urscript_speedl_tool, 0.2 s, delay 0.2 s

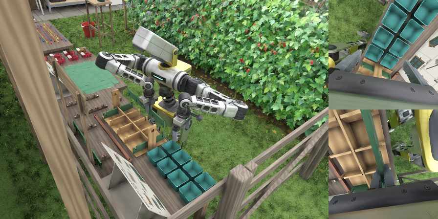R -61 955 1215, 0 100 0, 80 0 60, 8. L 123 860 916, 0 100 0, -58 0 -81, 110. Base. Camera 1105, 2 61 79, 100 -4 0

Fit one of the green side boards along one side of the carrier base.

speedl(in_tool([0.000, 0.001, 0.071, 0.00, 0.00, 0.00]), a=5) # right
rq_move(255) # right
speedl(in_tool([0.000, 0.000, 0.000, 0.00, 0.00, 0.00]), a=5) # left
rq_move(0) # left
set_base([0.000, 0.000, 0.00])
